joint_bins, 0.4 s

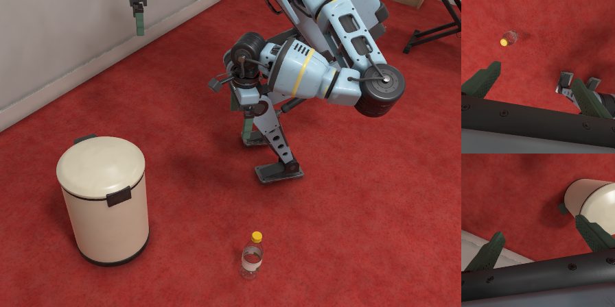R joints 127 11 -83 91 -96 96 -100, 537 12 657, 0 0 -100, 0 100 0, 110. L joints 4 62 25 143 64 -97 37, 311 390 554, -1 0 -100, 0 -100 0, 110. Torso joints 137. Camera 615 1215 1246, -24 -69 -68, -96 25 9

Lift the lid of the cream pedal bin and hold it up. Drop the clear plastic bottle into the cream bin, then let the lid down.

129 129 133 138 124 133 135 255 127 129 124 126 124 132 128 255 98
